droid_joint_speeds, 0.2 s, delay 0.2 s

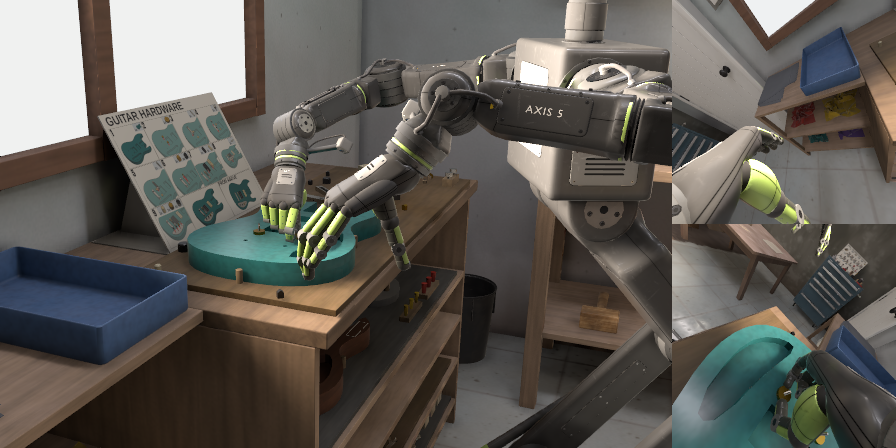R joints 82 34 -97 84 109 -48 -42, 510 -69 51, 0 -1 -100, 15 99 -1, 7, tips 18 31 106, 18 62 108, 7 44 64, -10 41 57, -22 40 52. L joints 67 93 -62 120 72 -64 38, 418 421 184, 0 0 -100, -99 -11 0, 96, tips 15 12 123, 21 -106 124, 4 -106 125, -13 -107 122, -28 -104 102. Torso joints 371. Base. Camera 468 1281 496, -3 -96 -29, -100 3 1

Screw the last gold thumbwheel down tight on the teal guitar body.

[0.24, 0.03, -0.34, 0.47, -1.51, 0.21, 2.47, 1.00, 0.000, 0.000, 0.000, 0.000, 0.000, 0.000, 0.000, 0.000, 0.000, 0.000, 0.000, 0.000, 0.000, 0.000, 0.000, 0.01, 0.00, -0.01, 0.00, 0.00, -0.01, 0.00, 0.00, 0.000, 0.000, 0.000, 0.000, 0.000, 0.000, 0.000, 0.000, 0.000, 0.000, 0.000, 0.000, 0.000, 0.000, 0.000, -0.002, 0.000, 0.000, 0.00]
